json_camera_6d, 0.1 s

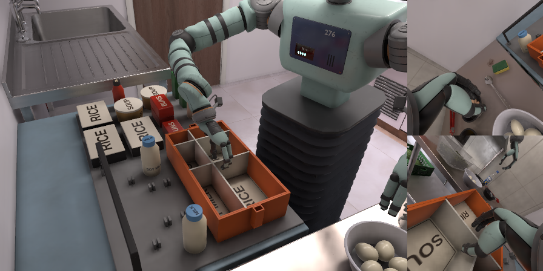R 45 68 861, 4 87 50, 53 41 -75, 40, tips 12 14 104, 18 66 105, 3 66 105. L 317 111 529, -1 81 59, 71 -41 58, 19, tips 13 -23 105, 18 -55 105, 3 -56 105. Base. Camera 649, 0 -81 -59
{"right": {"position": [0.045, 0.068, 0.861], "rotation": [0.850, -0.287, 0.442, 0.526, 0.405, -0.747], "gripper": 0.040, "thumb": [0.012, 0.014, 0.104], "index": [0.018, 0.066, 0.105], "middle": [0.003, 0.066, 0.105]}, "left": {"position": [0.317, 0.111, 0.529], "rotation": [-0.708, -0.418, 0.569, 0.706, -0.411, 0.577], "gripper": 0.019, "thumb": [0.013, -0.023, 0.105], "index": [0.018, -0.055, 0.105], "middle": [0.003, -0.056, 0.105]}, "base": [0.000, 0.000, 0.000]}

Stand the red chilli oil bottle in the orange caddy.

{"right": {"position": [0.040, 0.042, 0.848], "rotation": [0.859, -0.279, 0.430, 0.511, 0.411, -0.755], "gripper": 0.042, "thumb": [0.012, 0.012, 0.104], "index": [0.018, 0.067, 0.105], "middle": [0.003, 0.067, 0.105]}, "left": {"position": [0.317, 0.111, 0.529], "rotation": [-0.708, -0.418, 0.569, 0.706, -0.411, 0.577], "gripper": 0.019, "thumb": [0.013, -0.024, 0.105], "index": [0.018, -0.055, 0.105], "middle": [0.003, -0.056, 0.105]}, "base": [0.000, 0.000, 0.000]}
